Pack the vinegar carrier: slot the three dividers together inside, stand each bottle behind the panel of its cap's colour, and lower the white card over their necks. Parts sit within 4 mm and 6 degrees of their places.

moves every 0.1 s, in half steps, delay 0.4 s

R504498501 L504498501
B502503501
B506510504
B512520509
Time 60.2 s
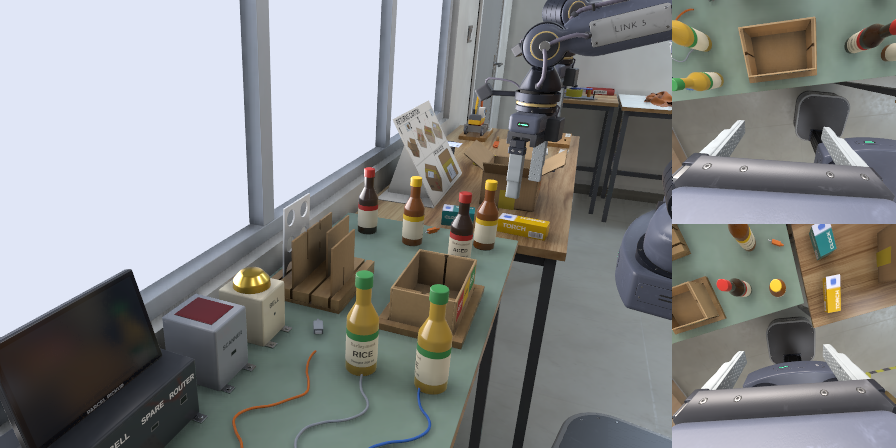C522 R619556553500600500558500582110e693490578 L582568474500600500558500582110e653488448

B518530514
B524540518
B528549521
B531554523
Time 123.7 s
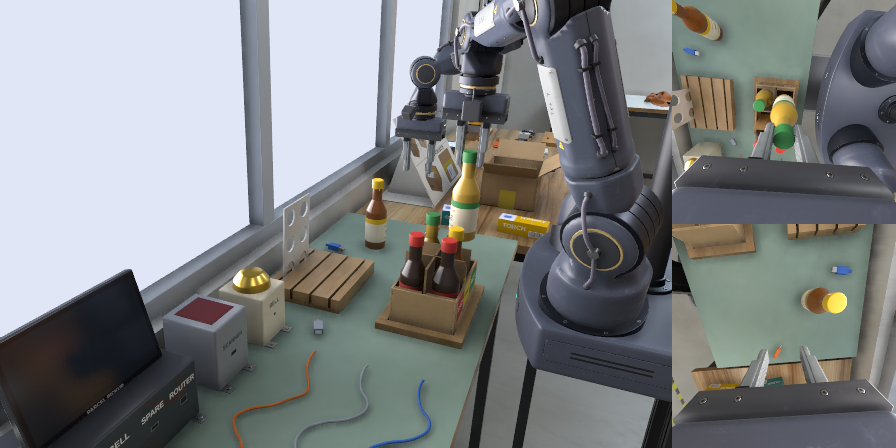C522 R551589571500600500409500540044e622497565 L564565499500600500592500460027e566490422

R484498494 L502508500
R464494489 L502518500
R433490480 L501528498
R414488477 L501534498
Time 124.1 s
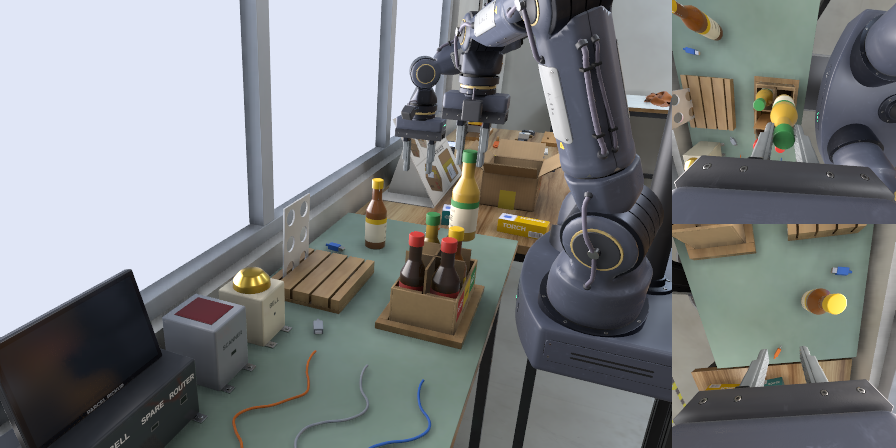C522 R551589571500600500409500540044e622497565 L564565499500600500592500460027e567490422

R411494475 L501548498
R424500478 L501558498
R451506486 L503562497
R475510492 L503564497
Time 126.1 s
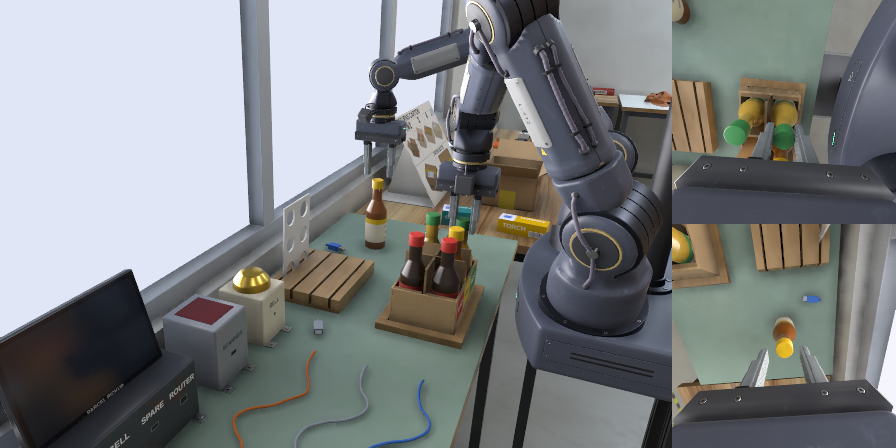C522 R527591565500600500409500540044e601506565 L564599499500600501592500460028e556495435

R503510497500500500460 L501480498
R502502500500500500460 L500460498
R502498500 L493446498
L482442501500500500478
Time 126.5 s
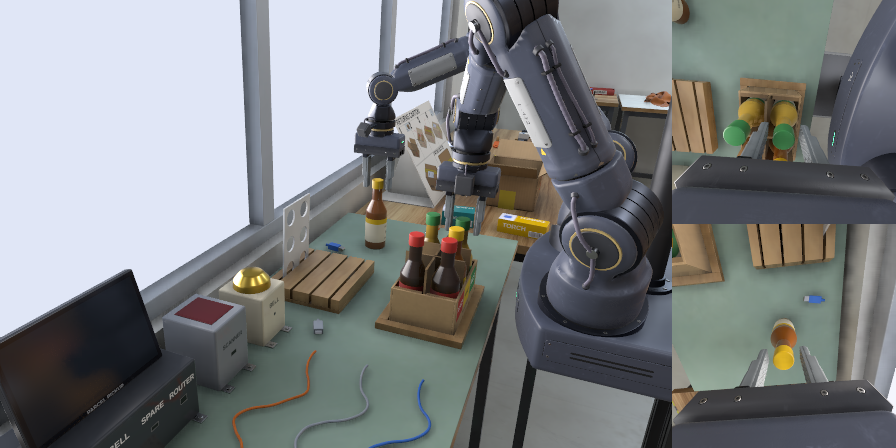C522 R527599565500600500409500540044e599508566 L564599499500600500592500460044e556496435

R501498498500500500467 L449448503
L417460505501500498500
L398476503505500497500
L391486503508500498500
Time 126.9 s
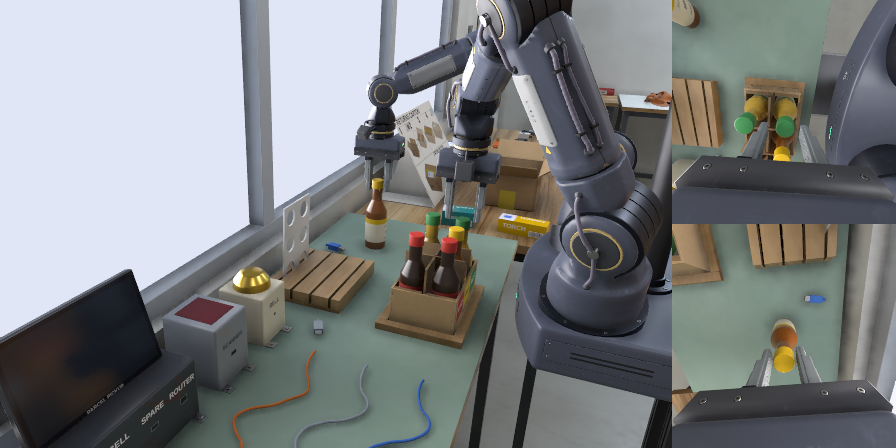C522 R527599565500600500409500540028e599508566 L563591499500600501592500460044e558494431

L392490505508500498500
L390494505508500498500
L390496505508500498500
L392496505508500498500e452538504
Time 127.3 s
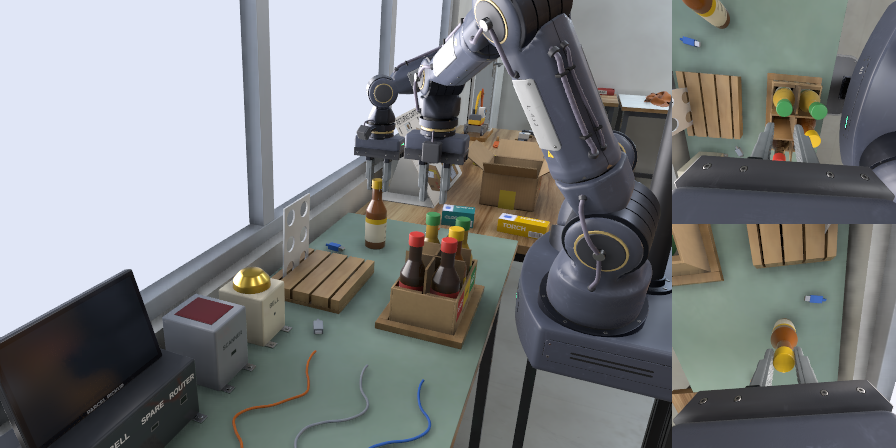C522 R527599565500600500409500540028e598508566 L546584500502600503592499460022e557495427

L392496507510500498500
L390496507510500498500
L390496505508500498500
L392496505508498498500
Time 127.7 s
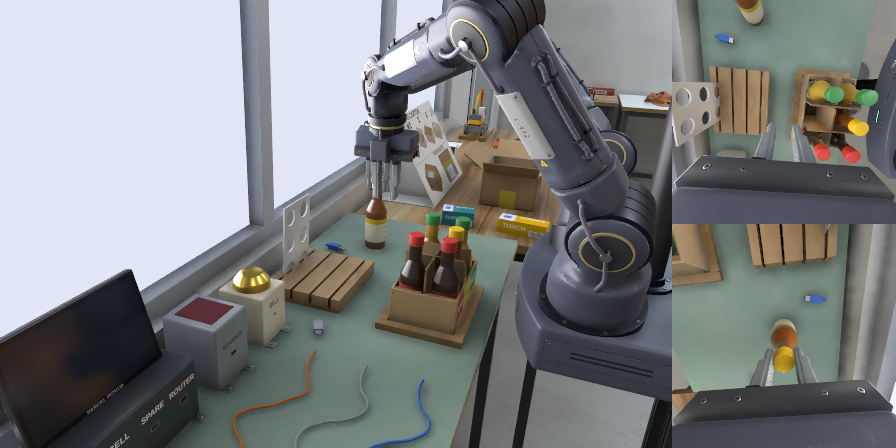C522 R527599565500600500409500540027e598508566 L523582501504600508592499460022e549500426

L392498507508498498500
L394500506508500498500
L405510508506500499500
L421522508
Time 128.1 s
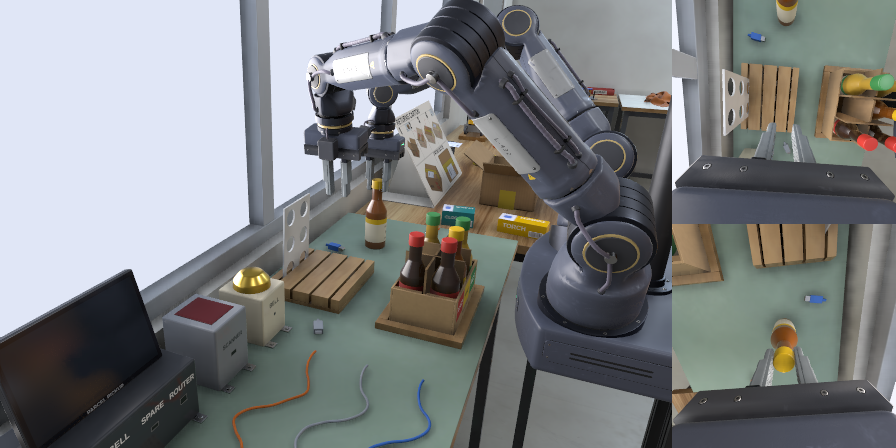C522 R527599565500600500409500540027e599508566 L500582503507599514592500460022e539509429

L455528509
L481526507
L499514502
L502504500
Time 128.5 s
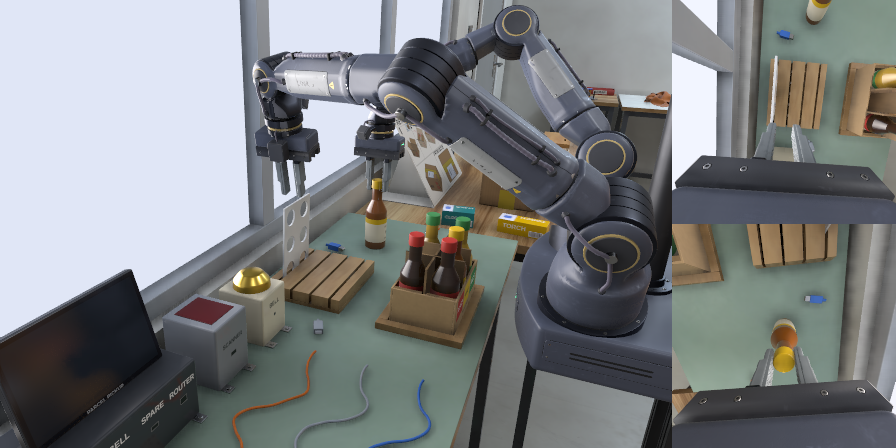C522 R527599565500600500409500540027e599508566 L479583504509598519592499460022e530520436

hold
hold
hold
hold
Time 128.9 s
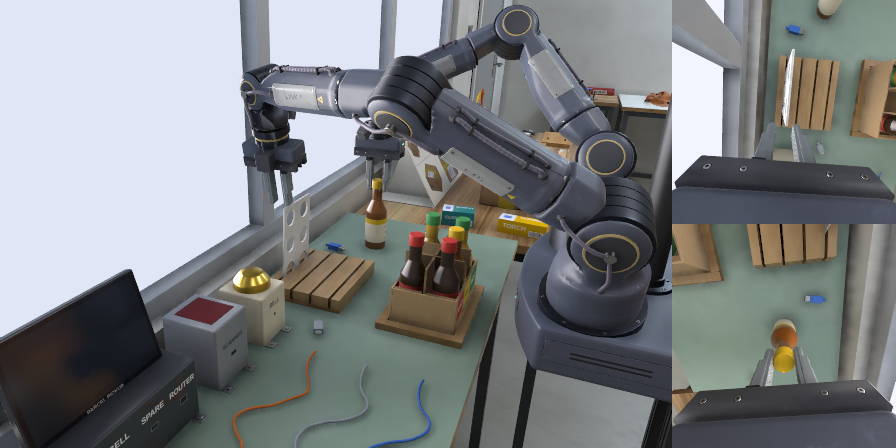C522 R527599565500600500409500540027e599508566 L475588505509598519592500460022e527526440

L504498499
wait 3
R501480498
R504460491
R507434471 L502498500
R513418447
R519414427
R521424420
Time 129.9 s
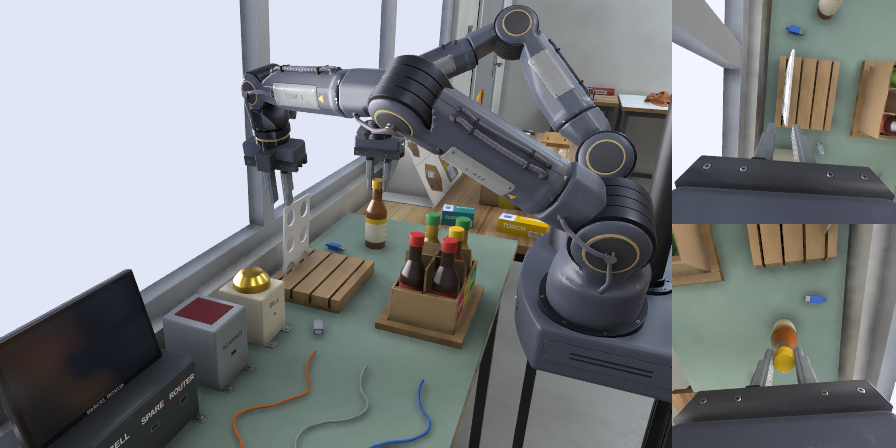C522 R527599565501600500409501540027e599508566 L475588506508598519592500460022e527526440

R521428414
R523432414
R523436414
R523436414
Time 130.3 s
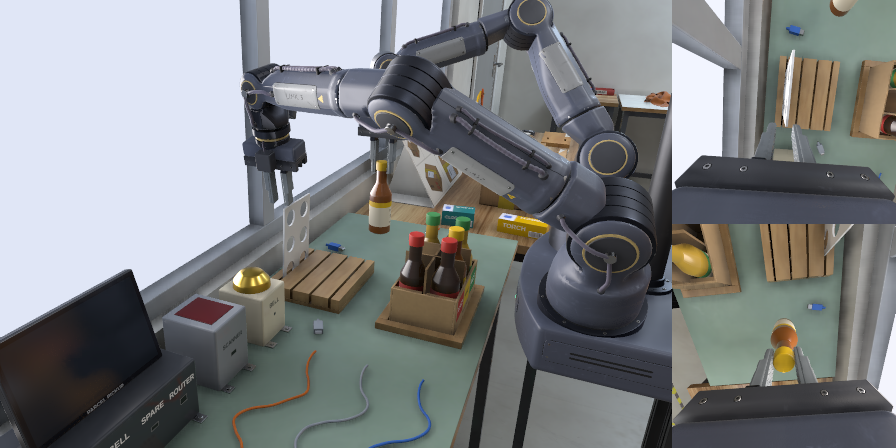C522 R529584556500600500409500540027e604502561 L475588506508598519592500460022e527526440

R523436412
R522434410
R522436410
R522436410
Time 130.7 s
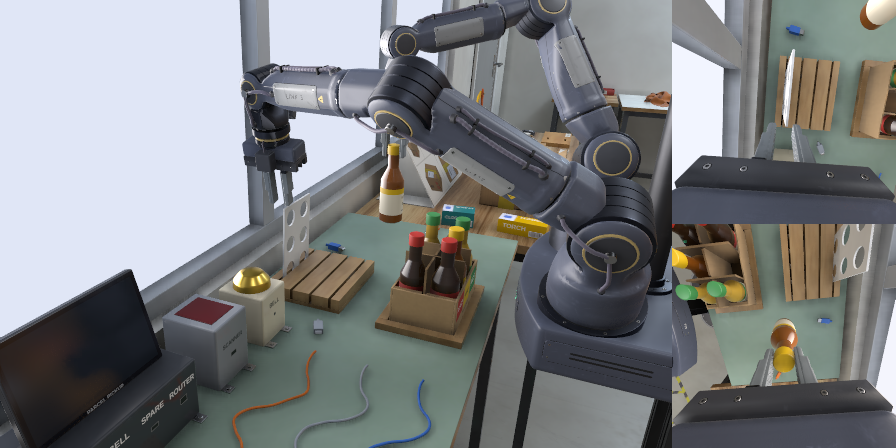C522 R534571538500600500409500540027e609496555 L475588506508598519592500460022e527526440

R522436410
R523438412
R522452416
R520474425
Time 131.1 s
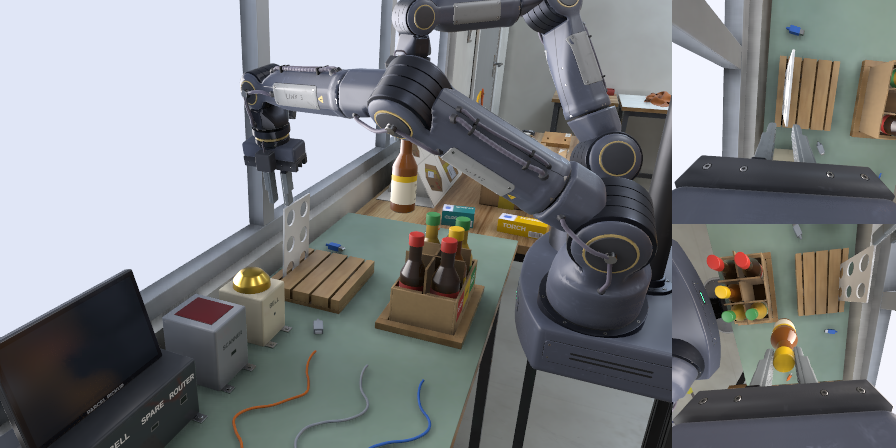C522 R538558520500600500409500540027e611493549 L475588506508598519592500460022e527526440

R517514438
R513554455
R512580472
R507580486
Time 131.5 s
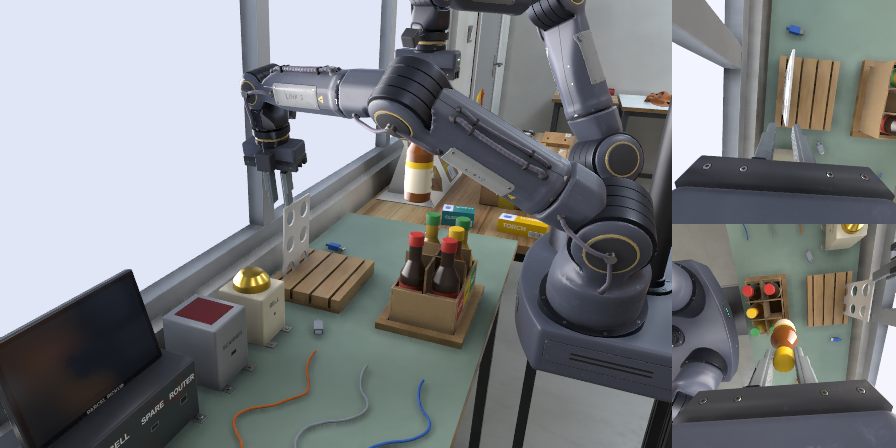C522 R542546502500600500409500541027e609492542 L475588506508598519592500460022e527526440

R503560497
R502536500e485506506
R504514501
R504502501
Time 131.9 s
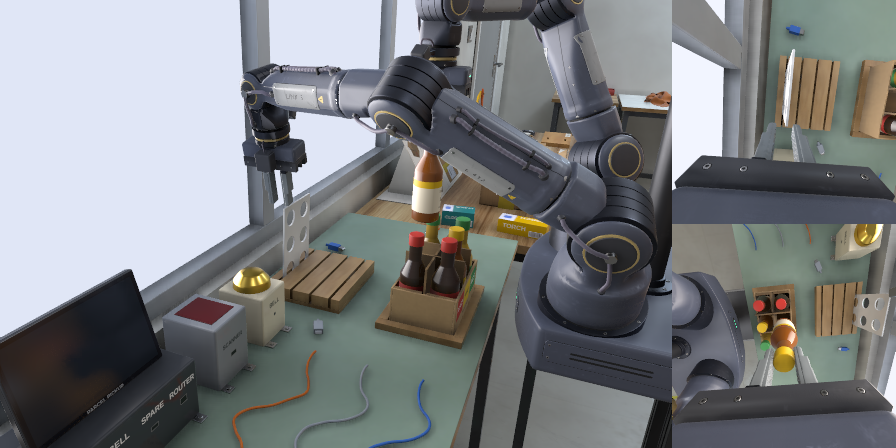C522 R544555492500600500409500540027e607492539 L475588506508598519592500460022e527526441

hold
hold
hold
hold
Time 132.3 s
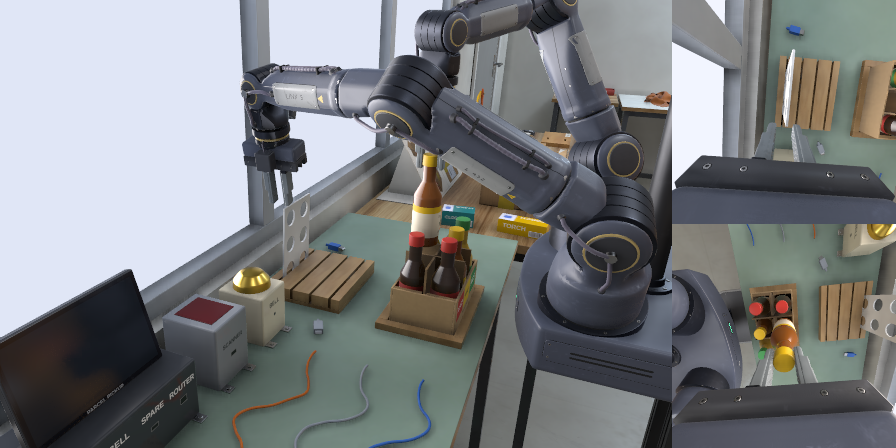C522 R545565491500600500409500541027e605493540 L475588506508598519592500460022e527526440

hold
R502496501
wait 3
R502508500 L505512503
R502518500 L506526507
R502528501 L506532507
R502532501 L503526505502500500478
R502548501 L505516503
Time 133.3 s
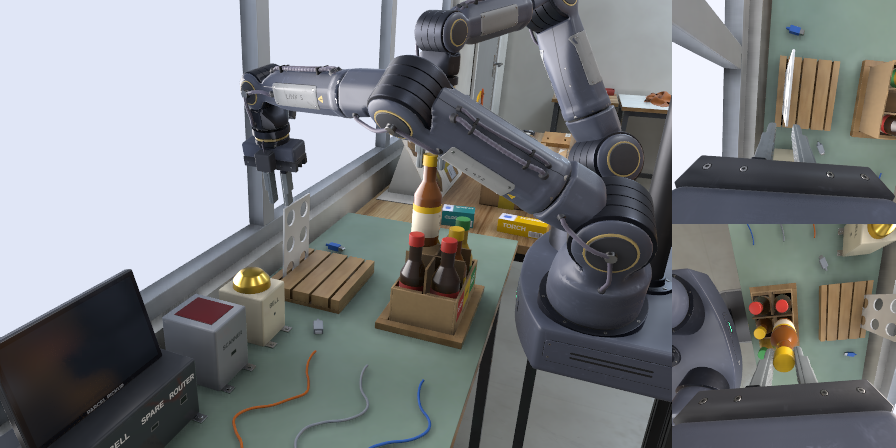C522 R545565491500600500409500540027e605493540 L475588506508598519592500460022e527526440

R502560500
R504562501
R504562499
R502568501
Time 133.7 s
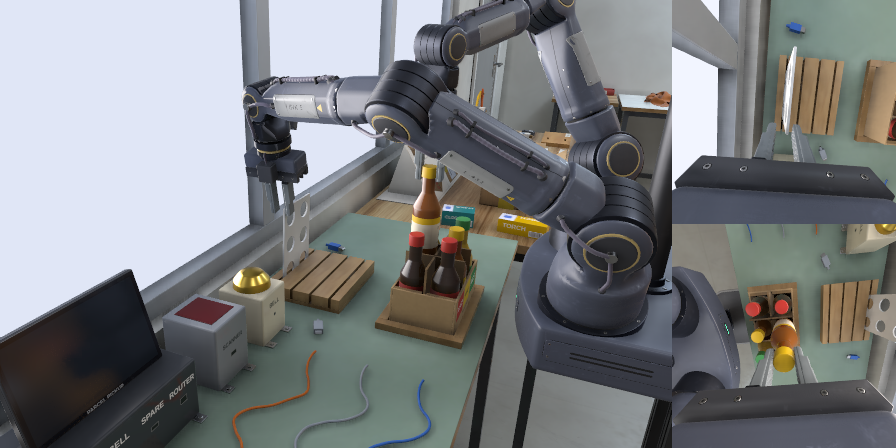C522 R545572492500600500409500540027e604493540 L475594507509598519592500460022e526528441

R502570500
R502558501 L502498500
R504540499500498500500
R502524500
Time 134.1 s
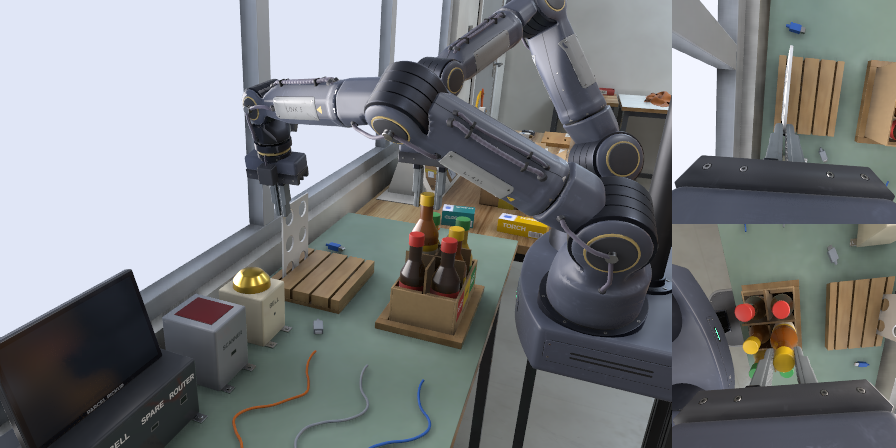C522 R545586491500600500408500540027e599495540 L476594507509598519592500460003e526528440

R504516499
hold
hold
hold
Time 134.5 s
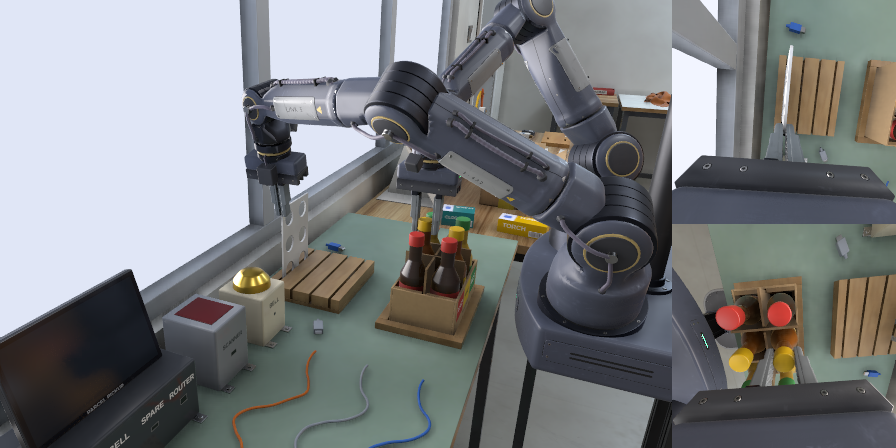C522 R545597491500600500408500540027e594498539 L476594507509598519592500460003e526528440

R502502500500500500517 L502480500
L504460499
L509444496
L520446489501498498500
L540462479506488484500
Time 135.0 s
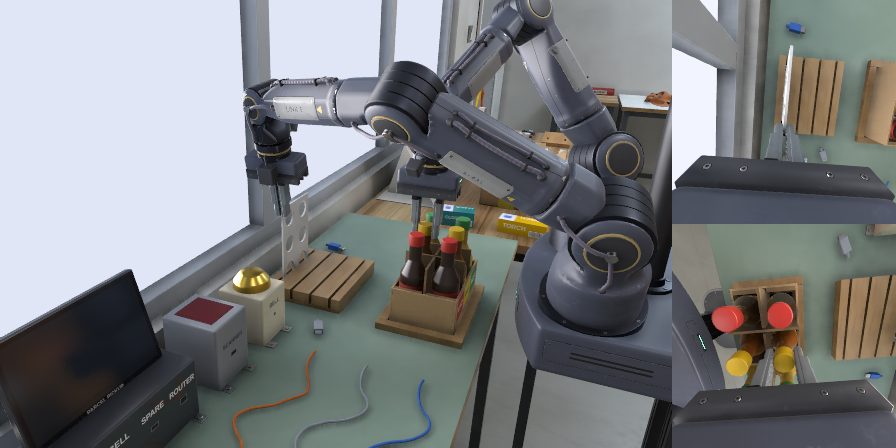C522 R545599491500600500408500540027e593499538 L476594507509598519592500460003e526528440

R502496501 L557484471512476468500
R502480500 L560498470516468457500e494506436
R502462501 L558498475519464452500
R503446505 L554498478519464452500
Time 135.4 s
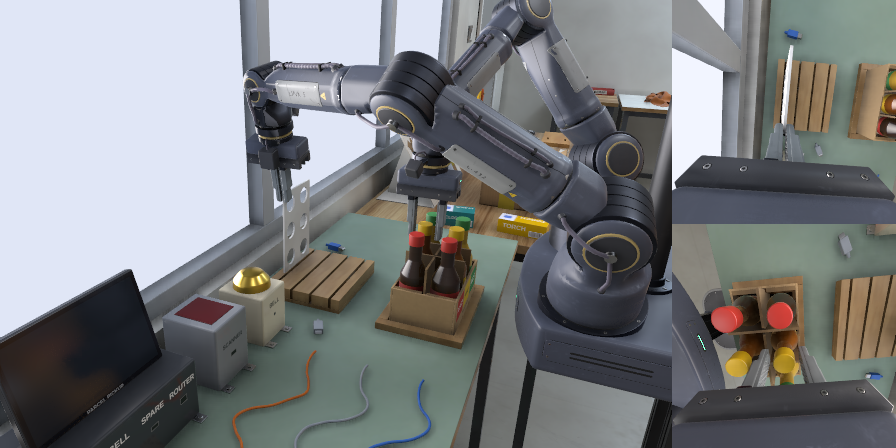C522 R545599491500600500408500540045e593499538 L477585506509598520592500461003e528524439

R508442516 L552496478519464452500
R522448544 L552496478519464452500
R535462574 L552494478521464451500
R542476592 L550494479519464452500
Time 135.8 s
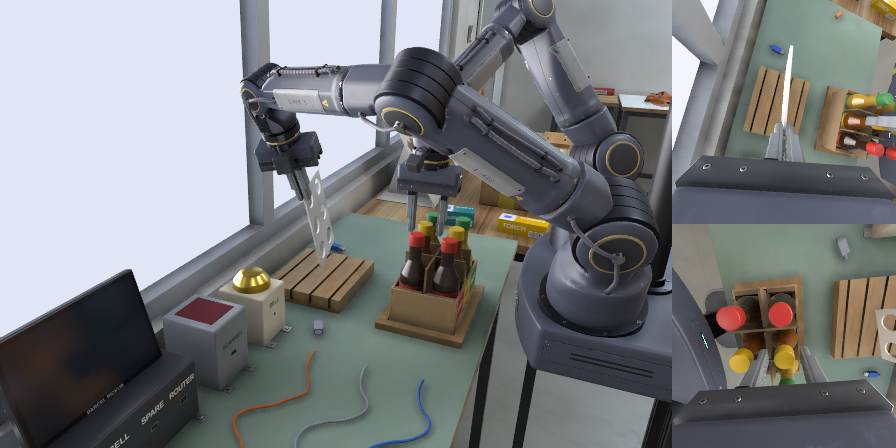C522 R545595491500600500408500540044e595498539 L488583501529590533595478479003e528523427

R544486598 L548492479519464452500
R546494600 L546492478519464454500
R547498602 L544492478519464454500
R546500600 L544492477519466454500
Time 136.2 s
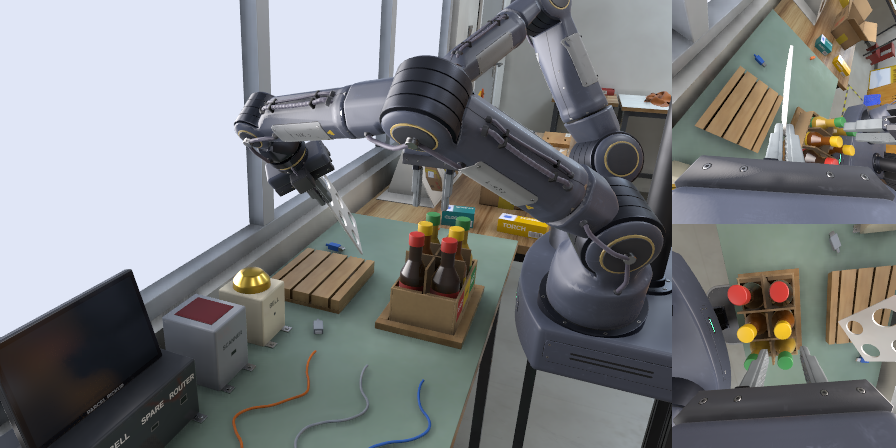C522 R548585500500600500408500540044e605494544 L499583496545571554585448497003e529524413

R544500598 L544494477519466452500
R542502592 L542494477519464454500
R540504583 L541494475519464452500
R529506559 L541494475519466454500
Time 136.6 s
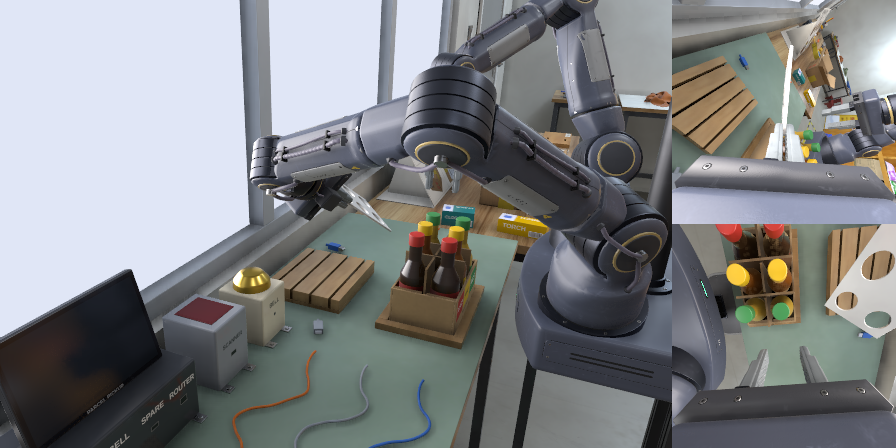C522 R557584520500600499408500540044e621491552 L508581491548546575562422508003e533525398

R518506539 L544496472519466454500
R508504516 L559498464515472463500
R503500505 L575500456512480472500
L593502452507488486500
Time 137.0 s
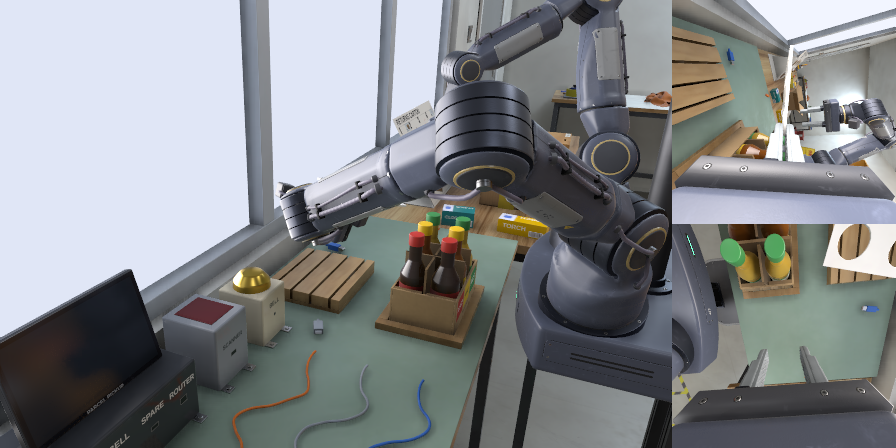C522 R565584539500600499408500540044e634490554 L516580487538520590531405509003e540528385

L600506454
L604508455
L601510458e560478476
L586520464e546494478
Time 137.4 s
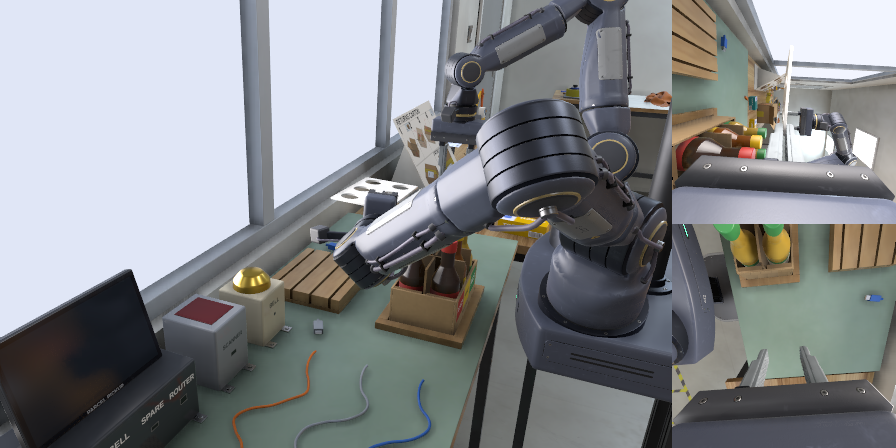C522 R568585544500600500408500540044e636490554 L528580479521501598502400501003e550529373

L567530472e526512479
L537532484e504524483
L515528494
L502518500
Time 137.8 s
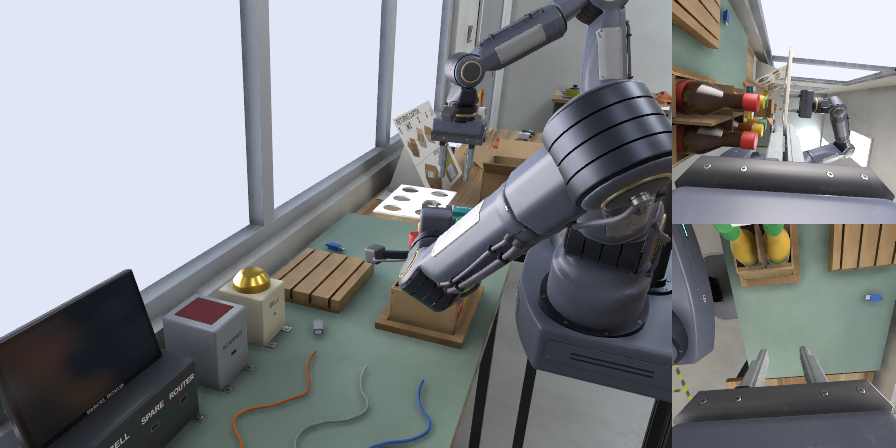C522 R568585544500600500408500540044e636490554 L547582470518500598500400500003e563524367

hold
hold
hold
L502506500
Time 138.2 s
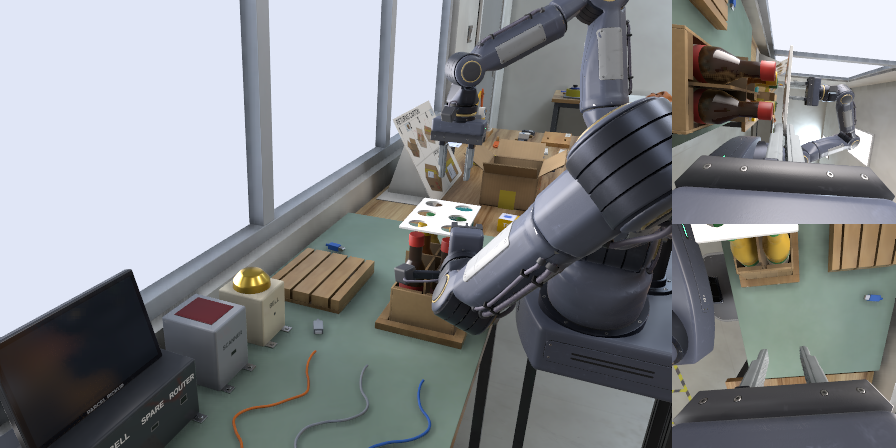C522 R568585544500600500408500540044e636490554 L556588466519499598500400499003e566529363

L500514500500502498500
L500520500
L502522500500500500500
L502532500
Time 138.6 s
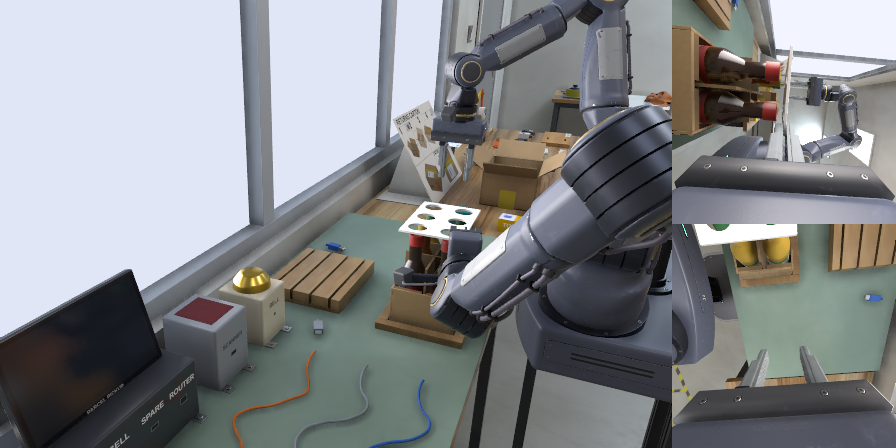C522 R568585544500600500408500540044e636490554 L556589466519500598500400500003e565529363

L502542500
L502544500
L502540500
L502528501
